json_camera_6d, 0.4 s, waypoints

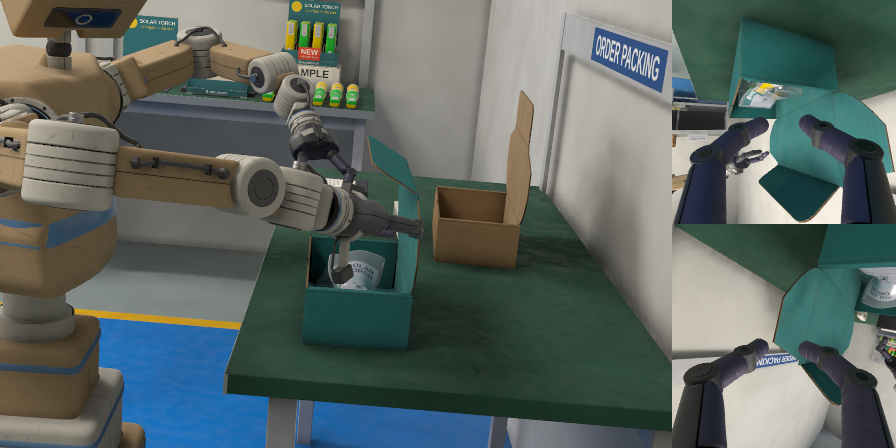R 88 11 1390, 60 17 78, -79 -1 61, 28, tips 0 -23 146, 0 22 146. L -6 -53 1800, 31 78 -54, 90 -6 43, 28, tips 0 22 146, 0 -22 146. Base. Camera 1347, 8 -96 -26
{"right": {"position": [0.088, 0.011, 1.390], "rotation": [-0.117, 0.985, -0.128, -0.792, -0.015, 0.611], "gripper": 0.028, "thumb": [0.000, -0.023, 0.146], "index": [0.000, 0.022, 0.146]}, "left": {"position": [-0.006, -0.053, 1.800], "rotation": [-0.303, 0.621, 0.723, 0.902, -0.058, 0.428], "gripper": 0.028, "thumb": [0.000, 0.022, 0.146], "index": [0.000, -0.022, 0.146]}, "base": [0.000, 0.000, 0.000]}

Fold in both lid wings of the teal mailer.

{"right": {"position": [0.104, 0.029, 1.380], "rotation": [-0.299, 0.954, -0.006, -0.742, -0.228, 0.630], "gripper": 0.028, "thumb": [0.000, -0.023, 0.146], "index": [0.000, 0.022, 0.146]}, "left": {"position": [0.045, -0.090, 1.847], "rotation": [-0.327, 0.759, 0.564, 0.795, -0.101, 0.597], "gripper": 0.029, "thumb": [0.000, 0.023, 0.146], "index": [0.000, -0.022, 0.146]}, "base": [0.000, 0.000, 0.000]}
